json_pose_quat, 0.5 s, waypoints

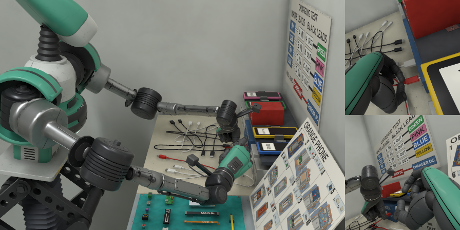R 583 -2 145, -4 98 -20, 75 16 64, 6, tips 17 31 106, 18 62 108, 6 43 74, -10 40 66, -21 39 60. L 621 228 35, 27 5 -96, 16 -99 -1, 0, tips 13 -39 107, 19 -52 109, 7 -45 63, -10 -44 56, -22 -42 50. Base. Camera 503 -1185 714, -8 93 -36, 100 8 -2
{"right": {"position": [0.583, -0.002, 0.145], "rotation": [0.275, -0.311, -0.710, -0.569], "gripper": 0.006, "thumb": [0.017, 0.031, 0.106], "index": [0.018, 0.062, 0.108], "middle": [0.006, 0.043, 0.074], "ring": [-0.010, 0.040, 0.066], "little": [-0.021, 0.039, 0.060]}, "left": {"position": [0.621, 0.228, 0.035], "rotation": [0.016, -0.987, -0.079, -0.140], "gripper": 0.000, "thumb": [0.013, -0.039, 0.107], "index": [0.019, -0.052, 0.109], "middle": [0.007, -0.045, 0.063], "ring": [-0.010, -0.044, 0.056], "little": [-0.022, -0.042, 0.050]}, "base": [0.000, 0.000, 0.000]}

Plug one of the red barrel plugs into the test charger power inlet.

{"right": {"position": [0.584, -0.002, 0.144], "rotation": [0.275, -0.312, -0.710, -0.569], "gripper": 0.007, "middle": [0.006, 0.043, 0.075]}, "left": {"position": [0.634, 0.227, 0.036], "rotation": [0.015, -0.986, -0.078, -0.144], "thumb": [0.020, -0.059, 0.092], "index": [0.024, -0.032, 0.092], "middle": [0.007, -0.045, 0.062], "little": [-0.021, -0.042, 0.050]}}
